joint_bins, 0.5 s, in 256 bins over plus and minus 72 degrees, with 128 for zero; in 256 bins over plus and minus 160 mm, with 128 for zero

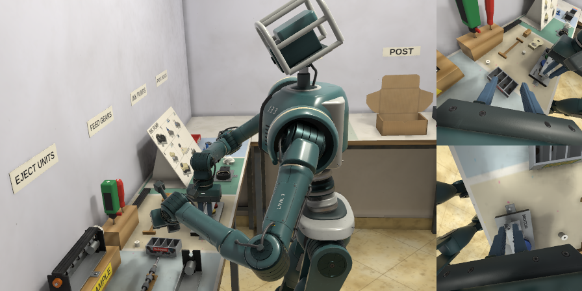R joints 53 21 -77 108 -124 99 -7, 355 -32 61, 1 -1 -100, 100 -5 1, 16. L joints 24 51 -35 114 -100 53 -31, 448 132 134, 31 -71 -63, -91 -41 1, 49. Torso joints 487. Base. Camera 141 1297 780, 11 -94 -32, -99 -10 -6

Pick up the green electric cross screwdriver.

141 129 126 133 142 130 135 92 128 128 128 128 128 128 128 112 128 128 128 128
